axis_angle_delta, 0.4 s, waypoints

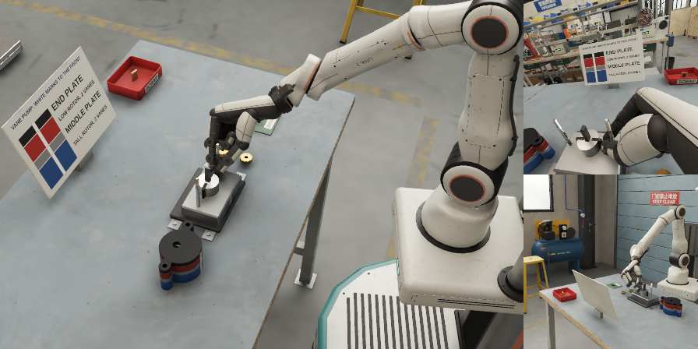R 612 -20 67, 27 66 -70, 93 -38 0, 0, tips 21 57 176, 23 74 178, 9 62 94, -14 58 85, -31 58 76. Base. Camera 479 975 1097, 2 -69 -72, -100 -7 4

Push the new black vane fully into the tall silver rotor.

position: 0.0 -0.1 -0.1; thumb: 0.1 0.8 -0.3; index: 0.2 -1.1 -0.4; middle: 0.0 0.1 -0.4; ring: -0.1 0.2 -0.4; little: 0.0 0.1 -0.3
base: 0.0 0.0 0.0
